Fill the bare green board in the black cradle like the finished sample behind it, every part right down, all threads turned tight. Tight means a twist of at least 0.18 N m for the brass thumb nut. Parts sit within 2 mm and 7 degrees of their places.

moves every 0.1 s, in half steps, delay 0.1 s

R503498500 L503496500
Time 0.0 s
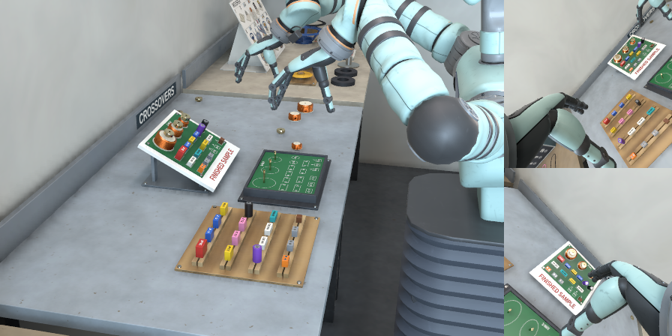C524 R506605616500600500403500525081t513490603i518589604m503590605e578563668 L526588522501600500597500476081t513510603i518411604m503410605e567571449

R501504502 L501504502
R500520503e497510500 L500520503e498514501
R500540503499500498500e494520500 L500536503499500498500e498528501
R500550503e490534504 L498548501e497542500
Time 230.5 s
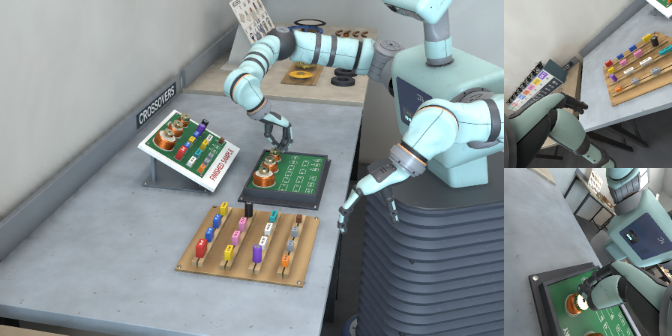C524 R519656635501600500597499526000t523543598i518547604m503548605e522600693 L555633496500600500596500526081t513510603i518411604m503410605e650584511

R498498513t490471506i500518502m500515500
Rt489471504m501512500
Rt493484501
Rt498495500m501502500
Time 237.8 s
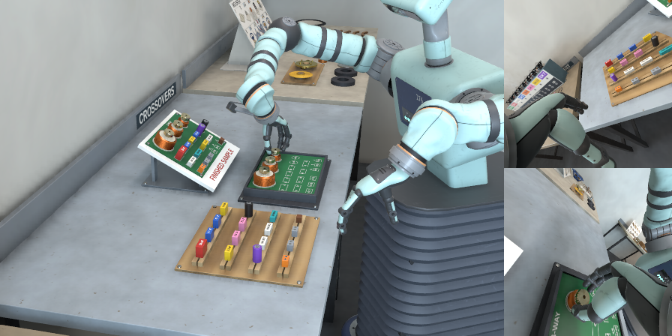C524 R518656634500600500565499576028t513520604i518560605m504561605e524591680 L554633496500600500596500526081t513510603i518411604m503410605e650584512

Ri500502500m500501500
R503498503500500500500t500494501
hold
Rt500502500i500498500m500498500
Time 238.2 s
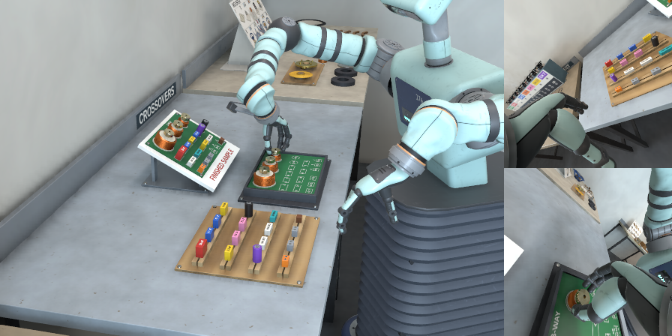C524 R518656634500600500565500576033t513516605i518562605m504562605e524591680 L554633496500600500596500526081t513510603i518411604m503410605e650584512

R501496502500502500500t500506500i500496500m500496500
R501496502500506500500m500496500
Rt500505500i500496500m500496500
R501498504t500504500i500496500m500496500
Rt500499500i500496500m500496500
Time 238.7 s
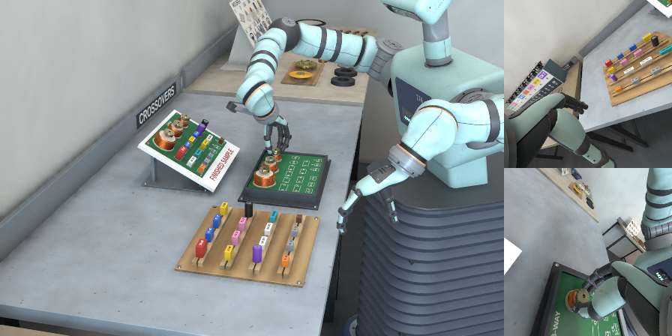C524 R518656634500600500567500575024t513521605i518558605m504558605e524591680 L554633496500600500596500526081t513510603i518411604m503410605e650584512

Ri500496500m500496500
Ri500501500m500496500
Rm500495500
Rt501506499i500497499m500499500
R501498502t502517495i500489497m500496498
Rt502519495i500488497
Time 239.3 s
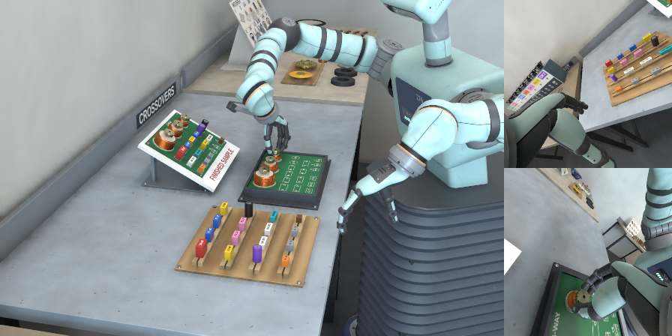C524 R518656634500600500567500575020t513522604i518554605m504553606e524591681 L554633496500600500596500526081t513510603i518411604m503410605e650584512

Rt501515496i499491498
Rt501517495i499490497m500494497
Rt502520494i499488496m500493497
hold
Rt503521493i499487495m501493497
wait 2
R503498503500508500500
R503498503500514500500
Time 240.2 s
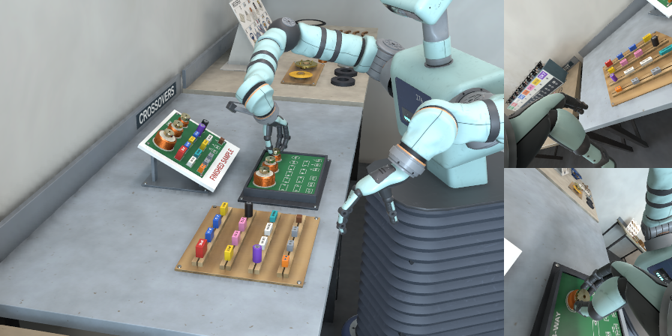C524 R518656634500600500567500575018t512523604i518553605m504553605e524591681 L554633496500600500596500526081t513510603i518411604m503410605e650584512

R503498503500516500500
R503498503500516500500t504524492i499486495m500492497
R504498502500516500500t505526490i499484494m500490496
R504498502500516500500t506529488i499483493m500489496
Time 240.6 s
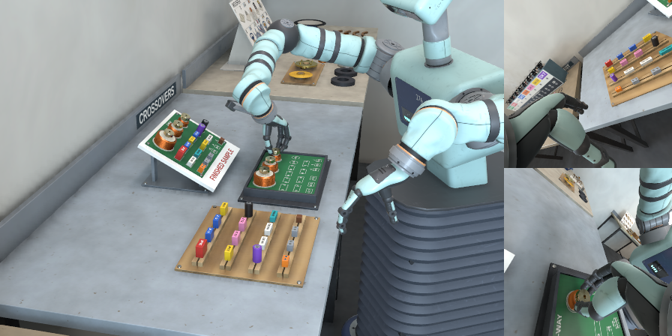C524 R518656634500600500575500567018t511523604i518553605m504553605e523593682 L554633496500600500596500526081t513510603i518411604m503410605e650584512

R504498502500516500500
R503498500500516500500t508529488
Rm500489495
R503498503498504501500
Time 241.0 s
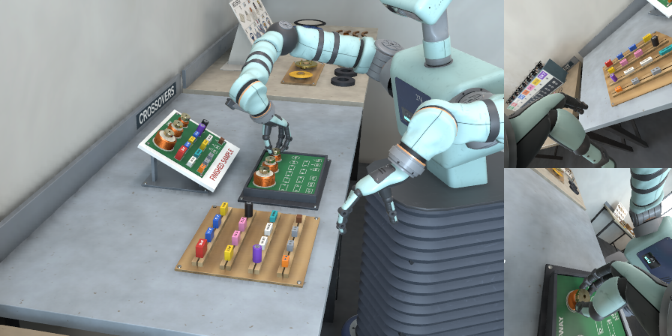C524 R518656634500600501582499557017t509523604i521552605m503554605e523595684 L554633496500600500596500526081t513510603i518411604m503410605e650584512

hold
hold
R503498503500508500500t510529488i496483493
R503498503500516500500
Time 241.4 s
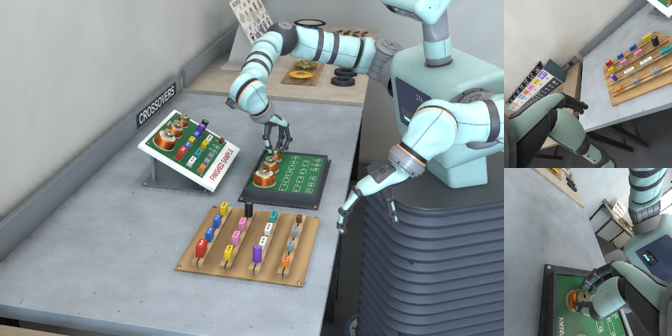C524 R518656634500600500583500556016t509524604i521552605m503553605e523595685 L554633496500600500596500526081t513510603i518411604m503410605e650584512

R504498502499518498500
R504498502499518498500
R503496500500518500500
R503496500500518500500
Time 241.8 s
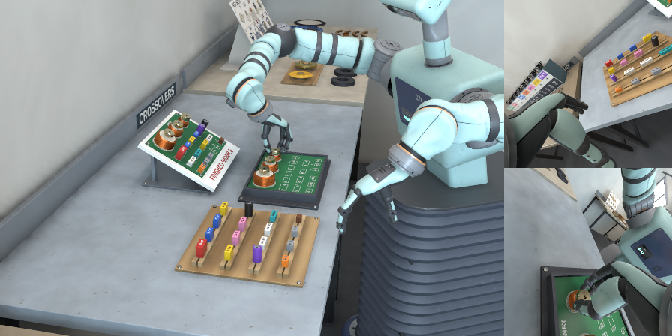C524 R518656634500600500589500546016t514523604i518552605m503553605e522597687 L554633496500600500596500526081t513510603i518411604m503410605e650584512

hold
R503498500500504500500
hold
hold
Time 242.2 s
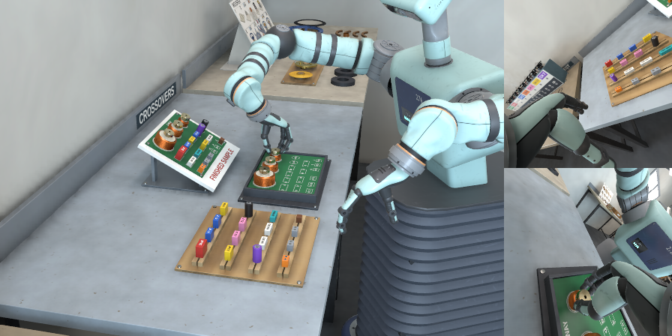C524 R518656634500600500592500539016t513523604i518552605m503553605e522598688 L554633496500600500596500526081t513510603i518411604m503410605e650584512

R503496500500508500500
R503496500500516500500
R503498500498520501500
R503498500498520501500
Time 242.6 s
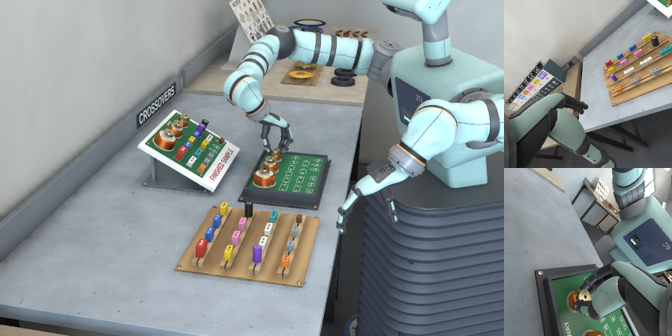C524 R518656634500600500595500530016t512524604i518552605m503553605e522599690 L554633496500600500596500526081t513510603i518411604m503410605e650584512

R504496499500518500500
R504496499500516500500
R503498500500512500500
hold
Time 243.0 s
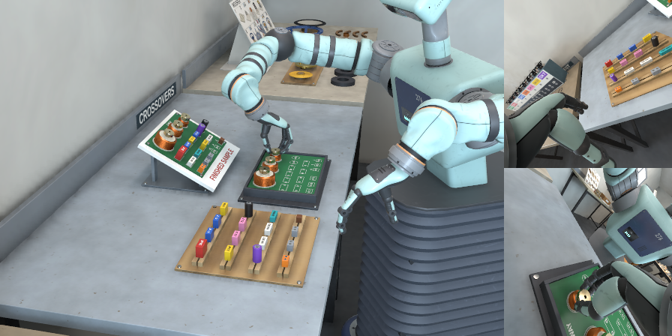C524 R518656634500600500598500520016t511524604i518552605m503553605e521601693 L554633496500600500596500526081t513510603i518411604m503410605e650584512

hold
hold
R501496502500484500500t506522492i499487495m501491496
R501496502500468500500t502508498i499496499m500497499
R501498502500468500500t500499500i500501500m500501500
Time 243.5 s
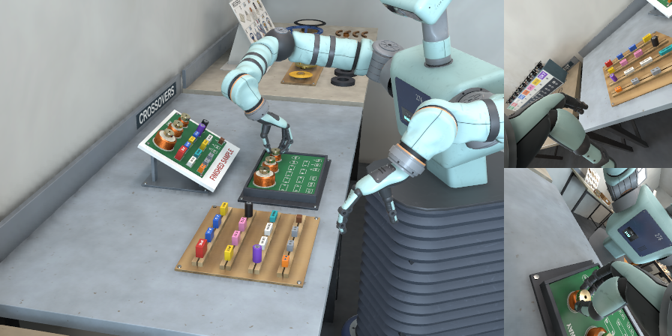C524 R518656634500600501597500524017t511524604i518551605m503554605e522600692 L554633496500600500596500526081t513510603i518411604m503410605e650584512

R503498503498474501500t499499500i500501500
R501498504498484501500t499498500i500501500m500502500
R501498504500492500500t499498500i500502500m500502500
Rt499495500i500506500m500506500
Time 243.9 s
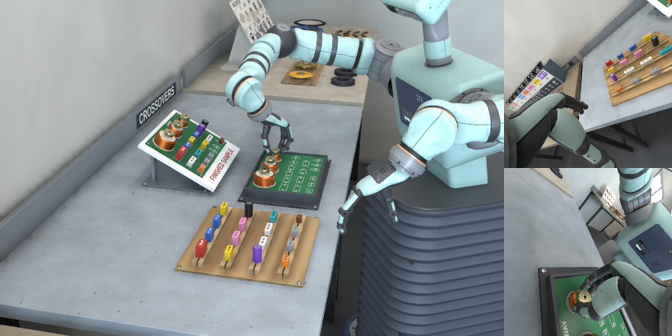C524 R518656634500600500590500543021t512521605i519554605m503555605e522597688 L554633496500600500596500526081t513510603i518411604m503410605e650584512

Rt500491500i499511500m500510500
Rt501493500m501508500
Rt501496500
Rt501499500
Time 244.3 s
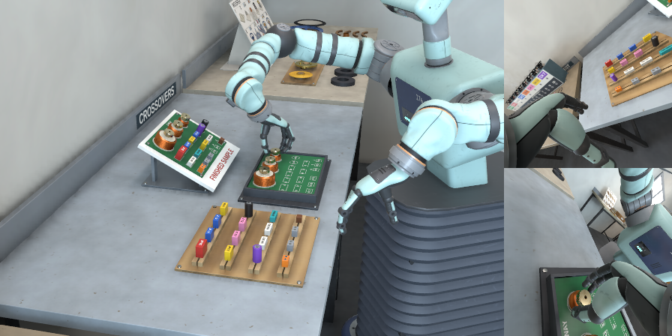C524 R518656634500600500590500544038t512513605i518564605m503564605e522597688 L554633496500600500596500526081t513510603i518411604m503410605e650584512

hold
hold
hold
Li501500500m501500500
Li502500500
Lm502500500
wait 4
R501482502
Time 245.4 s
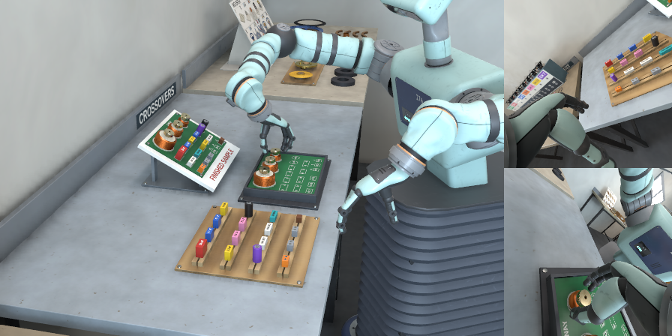C524 R518656634500600500590500544039t512513605i518565605m503565605e522597688 L554633496500600500596500526081t513510603i520411604m505411605e650584512

R501466504
R497448518
R492440539
R481448572500504500500
